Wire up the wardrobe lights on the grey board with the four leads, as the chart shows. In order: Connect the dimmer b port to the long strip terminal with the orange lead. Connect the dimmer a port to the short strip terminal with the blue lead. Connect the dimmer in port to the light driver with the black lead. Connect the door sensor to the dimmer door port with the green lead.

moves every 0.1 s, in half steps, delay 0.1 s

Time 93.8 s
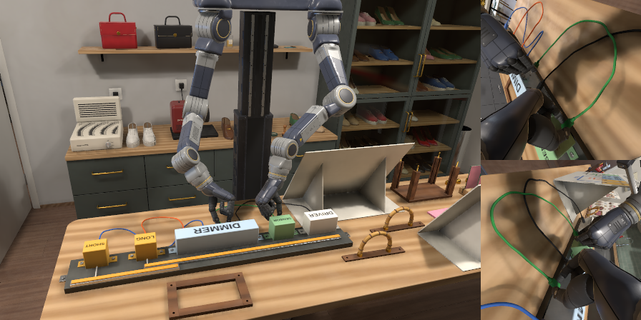C524 R492664489506589454597506525001t515535624i516559625m507545564r490542556l478541551e462595575 L535664498540588476590466528001t515466624i516444624m507455563r490457556l478458551e592580562

R499504515502500502500
R496510528502502502500
R495512534502504502500
R494512532504504501500 Lt502484495
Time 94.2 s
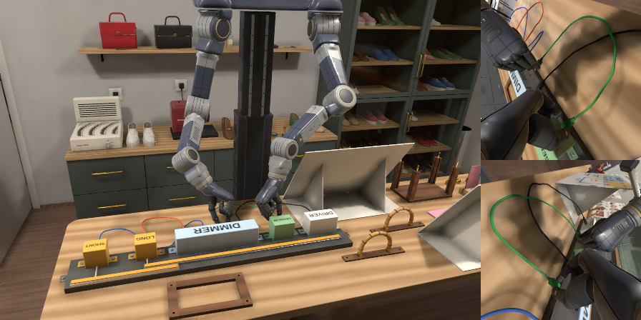C524 R491666492505589455597506524001t515535624i516559625m507545564r490542556l478541551e464596577 L535664498540588476590466528001t516466624i516444624m507455563r490457556l478458551e592580562

R494512532504504501500
R492512530
R494512532504502501500
R496514529504504501500
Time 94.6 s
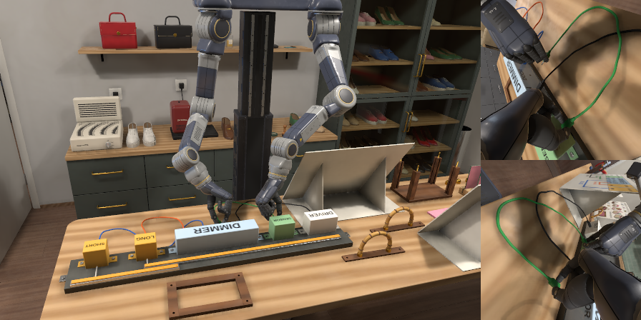C524 R490669499504590458597506522001t515535624i516559625m507545564r490542556l478541551e468597583 L535664498540588476590466528001t516466624i516444624m507455563r490457556l478458551e592580562

R495514517502502502500
R499514506t500505498i500496499
R500510502t500502500i500499500
Rt500499500i500501500
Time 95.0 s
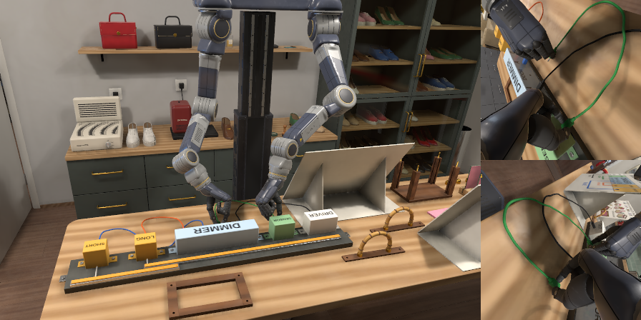C524 R489672502503591459598506521002t515535624i516559625m507545564r490542556l478541551e470597585 L535664498540588476590466528001t516466624i516444624m507455563r490457556l478458551e592580562

Rt500498500i500502500
Rt500497500i500503500
Rt500497500
Rt500497500m500500502r500499502l500499501
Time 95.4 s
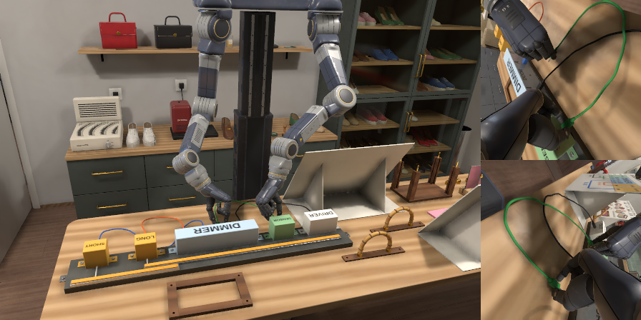C524 R489672502503591459598506521006t515532624i516562625m507545564r490542556l478541551e470597585 L535664498540588476590466528001t516466624i516444624m507455563r490457556l478458551e592580562

Rm500501504r500497503l500499503
R500498502i499501500m500499506r500498506l501497504
R496502509496494493500m499500504l501499505
R491506516493486485500t500501500i500499500m499499506r500500506l501499506
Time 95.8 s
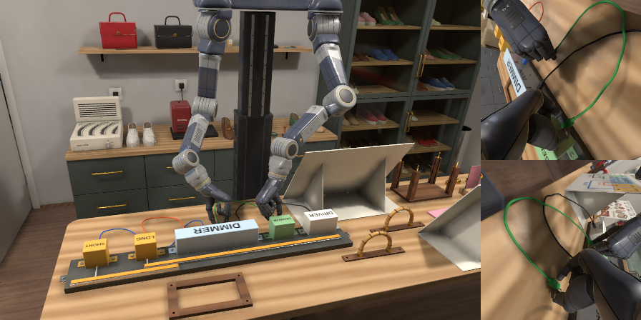C524 R489672502504591459597506522009t515530624i515563626m507544569r490540561l479539555e470597585 L535664498540588476590466528001t516466624i516444624m507455563r490457556l478458551e592580562

R492508512494490489500t501505499i501494499r500500503l500500503
R497506505t501500500i500499500r500500503l500500502
Rt500500501i500499500
R500504502t500499501m500500501r500500501
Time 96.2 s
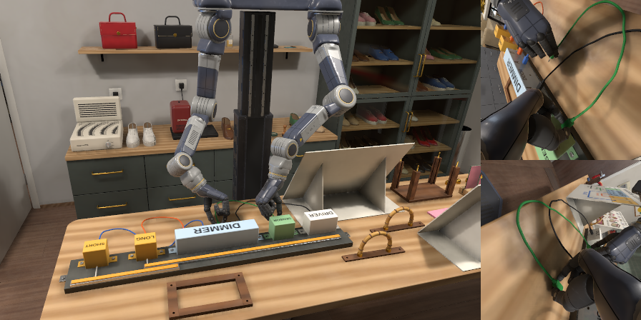C524 R488673504512589456596500527006t515532624i515562626m506544574r490540566l479539559e469597584 L535664498540588476590466528001t516466624i516444624m507455563r490457556l478458551e592580562

Rt500502500i501495500 L502500500
Rt500505500i501494500
Ri501493500
Rt500505500i501492499
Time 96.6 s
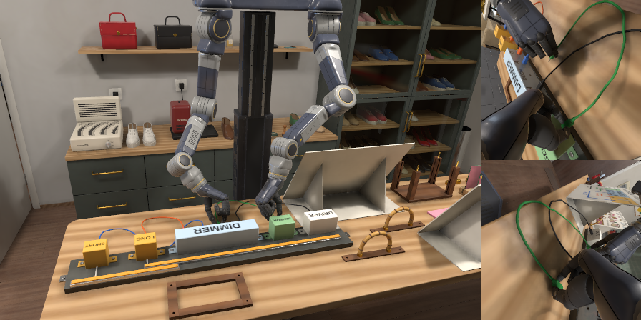C524 R488673504513589456596500527002t515535625i515561626m506544574r490540566l479539560e469597584 L535664498540588476590466528001t516466624i516444624m507455563r490457556l478458551e592580562

Rt500504499i501493498
Rt501510496i502487495m500500497r500500498l500501498
Rt502516493i504481492r500500497l501500497
Rt502517493i504480492m500500497r500500497l501501497
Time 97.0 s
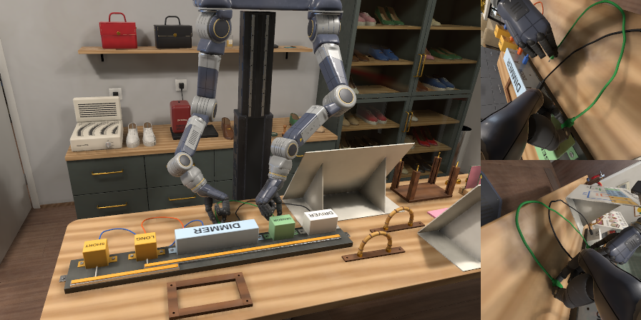C524 R488673504513589456596499527000t515536624i516559626m506544573r490540565l478539558e469597584 L535664498540588476590467528001t516466624i516444624m507455563r490457556l478458551e592580562

Rm500500497r500500497l501501497
Rt502515495m500500497r500500497
Rm500500497r500500497l500500498
Rm500500497r500500497l500500498
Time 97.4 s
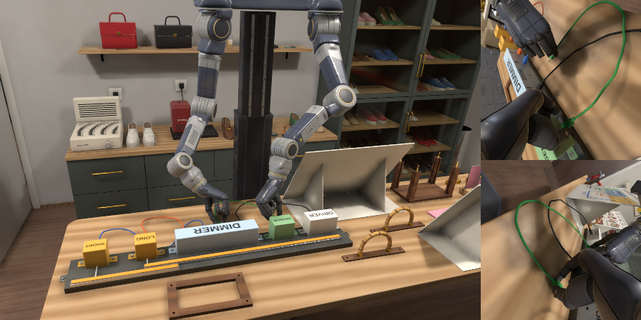C524 R488673504513589456596499527000t515537624i518559626m506544569r490540561l479540555e469597584 L535664498540588476590467528001t516466624i516444624m507455563r490457556l478458551e592580562

hold
R498504502m500500497r500501497l500501498
R501482496
R505460487t503516494m500500497l500501498
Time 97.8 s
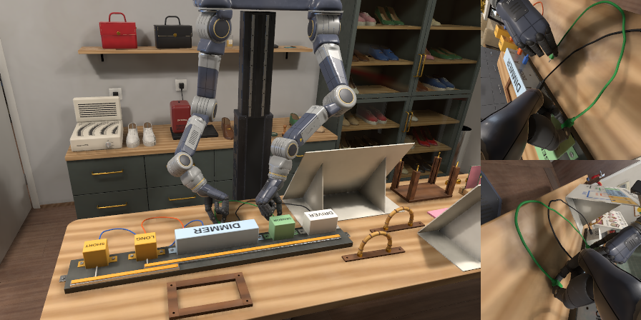C524 R488673504512589456596500527000t515537624i518558626m506544565r490540558l479541552e469597584 L535664498540588476590467528001t516466624i516444624m507455563r490457556l478458551e592580562

R513458465499500504500t503514496i500484494m500501498r500501499
R518472449498500509500t503509497i499489496m500501498l500501499
R514484452498500509500t502507498i499491497r499502499
R509492467497500507500t502510497i501489497
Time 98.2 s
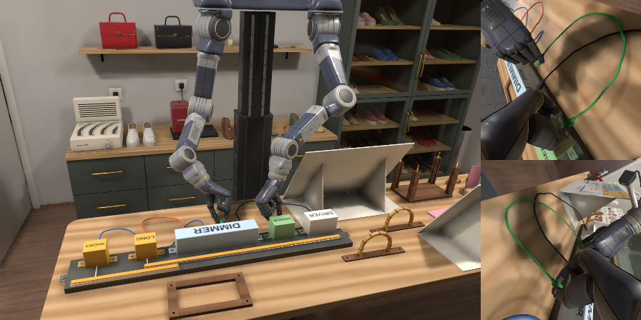C524 R491665495508589456596504527001t516536624i516558626m506545563r490541557l478542551e466596581 L535664498540588476590466528001t516466624i516444624m507455563r490457556l478458551e592580562

R505496487t501509497i501491497
Rm500500501
R502498502l500499501
hold
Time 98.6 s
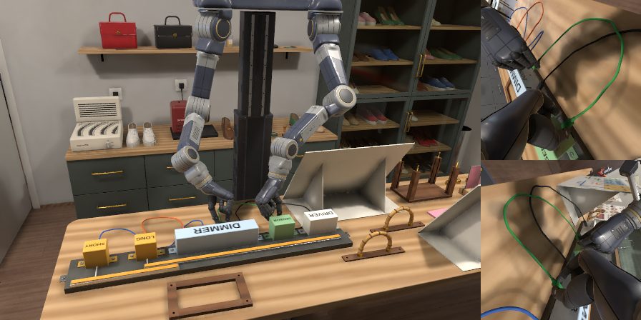C524 R492665492507589455596506527001t516536624i516558626m506545563r490543556l478542551e464596578 L535664498540588476590467528001t516466624i516444624m507455563r490457556l478458551e592580562

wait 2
R502496498500498500500
R503496493500496500500
R505496493500494500500
R507496492
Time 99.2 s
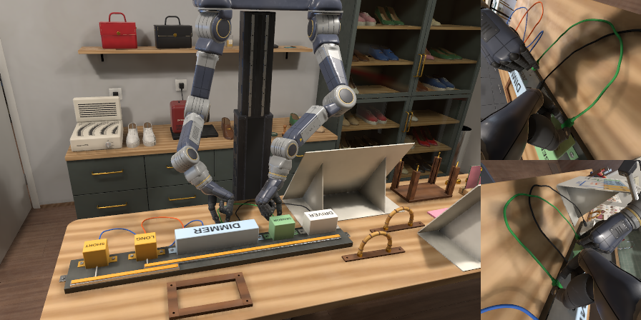C524 R492665491507589455596506528001t516536624i516558626m506545563r490543556l478541551e463595576 L535664498540588476590466528001t516466624i516444624m507455563r490457556l478458551e592580562

R505496493
R503498493t500508498l501500500
R504498491 Li502513495
R504498491
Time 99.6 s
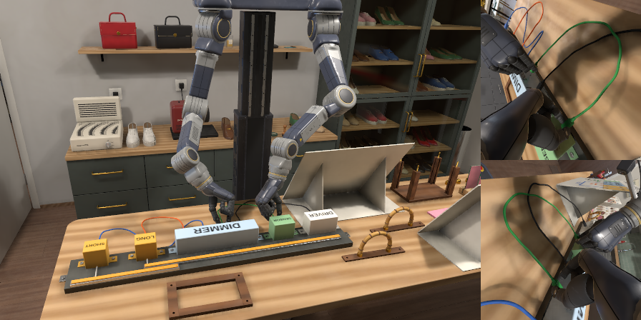C524 R493664489508589455595506530001t516536624i516558626m506545563r490543556l478541551e462595573 L535664498540588476590466528001t516466624i516444624m507455563r490457556l478458551e592580562

R504496489
R503496487t500511496i502489496
Rt499513496i502487496
Rt499515495i502486495
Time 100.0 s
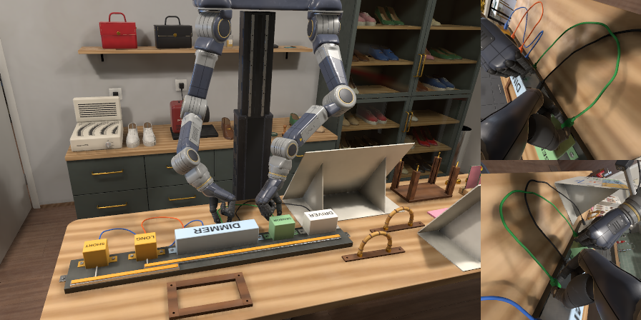C524 R493664487508589455595506530001t517535624i516558626m506545563r490543556l478541551e461594571 L535664498541588476590466528001t516466624i516444624m507455563r490457556l478458551e592580562

Rt499516494i503484494
Rt499517494i503482493
hold
R501498504m500500499
